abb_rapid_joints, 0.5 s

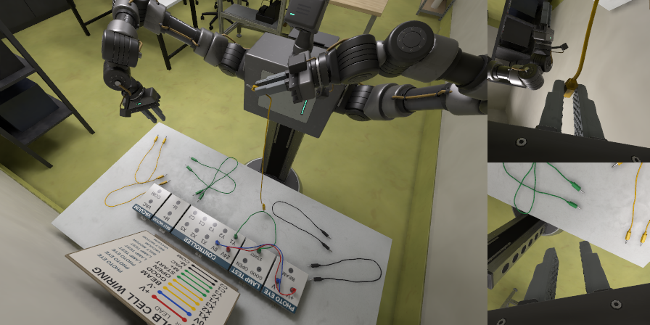R joints 146 53 -137 109 -80 45 104, 408 -400 331, -19 21 -96, 50 -82 -28, 26. L joints 147 37 -95 126 -27 11 -32, 377 -14 600, 31 -85 -43, 93 36 -3, 13. Torso joints 738. Base. Camera 787 137 946, -49 -22 -84, -45 89 3
T_ROB_R: MoveAbsJ [145.9,52.9,-137.1,109.3,-80.1,45.2,104.3], vmax, fine, tool0;
T_ROB_R: g_MoveTo 26.0;
T_ROB_L: MoveAbsJ [146.9,36.8,-94.6,125.7,-27.2,10.8,-32.3], vmax, fine, tool0;
T_ROB_L: g_MoveTo 12.5;
Set_torso [738.4];
Set_base [0.0,0.0,0.0];

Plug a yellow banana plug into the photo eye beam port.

T_ROB_R: MoveAbsJ [145.8,53.1,-137.3,109.1,-80.1,45.1,103.8], vmax, fine, tool0;
T_ROB_L: MoveAbsJ [139.5,50.7,-102.0,133.0,-29.0,6.8,-19.3], vmax, fine, tool0;
T_ROB_L: g_MoveTo 0.0;
Set_torso [739.2];
